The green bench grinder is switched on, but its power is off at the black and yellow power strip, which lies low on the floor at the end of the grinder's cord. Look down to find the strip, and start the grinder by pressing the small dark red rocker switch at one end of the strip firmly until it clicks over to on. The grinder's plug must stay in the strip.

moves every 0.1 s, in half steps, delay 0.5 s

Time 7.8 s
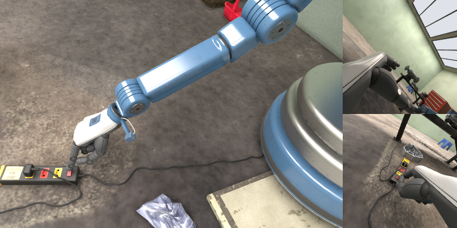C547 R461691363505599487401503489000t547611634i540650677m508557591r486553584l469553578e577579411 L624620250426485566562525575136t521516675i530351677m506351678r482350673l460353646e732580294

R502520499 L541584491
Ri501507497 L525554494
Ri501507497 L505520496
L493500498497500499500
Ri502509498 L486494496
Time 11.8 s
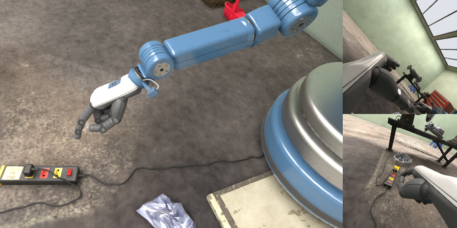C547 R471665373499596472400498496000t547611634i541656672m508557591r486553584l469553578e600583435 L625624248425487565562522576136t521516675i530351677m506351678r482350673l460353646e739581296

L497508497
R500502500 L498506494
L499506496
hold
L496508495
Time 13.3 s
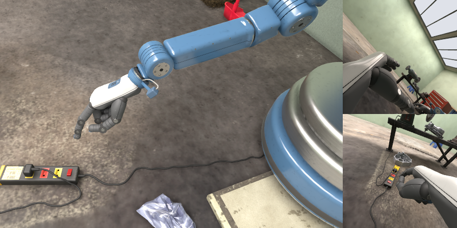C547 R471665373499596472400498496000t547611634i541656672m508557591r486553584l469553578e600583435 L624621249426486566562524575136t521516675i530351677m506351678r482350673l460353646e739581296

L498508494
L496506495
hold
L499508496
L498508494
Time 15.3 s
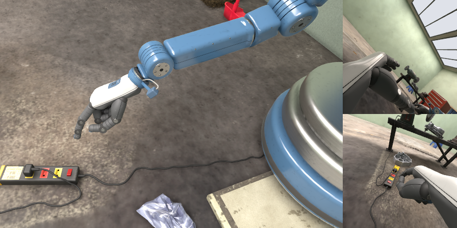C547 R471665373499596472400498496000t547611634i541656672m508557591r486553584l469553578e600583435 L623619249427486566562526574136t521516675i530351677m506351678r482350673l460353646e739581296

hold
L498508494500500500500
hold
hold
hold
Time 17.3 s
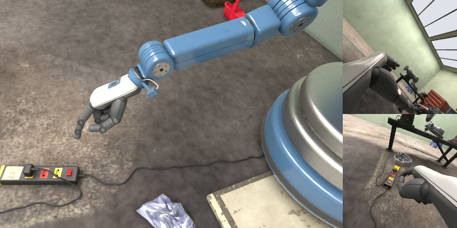C547 R471665373499596472400498496000t547611634i541656672m508557591r486553584l469553578e600583435 L623618250427486567562527574136t521516675i530351677m506351678r482350673l460353646e739581296

hold
L499508496
hold
hold
hold
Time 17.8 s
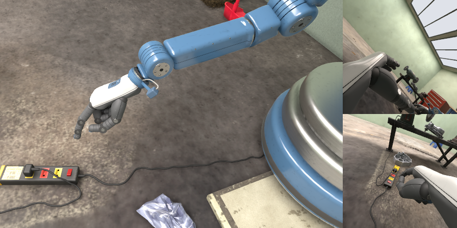C547 R471665373499596472400498496000t547611634i541656672m508557591r486553584l469553578e600583435 L623618250427486567562527574136t521516675i530351677m506351678r482350673l460353646e739581296

hold
hold
hold
hold
hold
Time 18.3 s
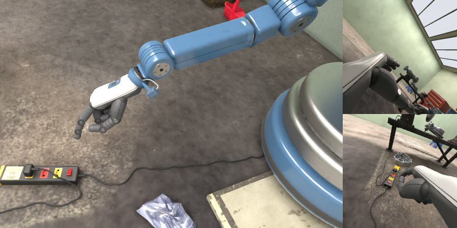C547 R471665373499596472400498496000t547611634i541656672m508557591r486553584l469553578e600583435 L622617250427486567562527574136t521516675i530351677m506351678r482350673l460353646e740581297

done
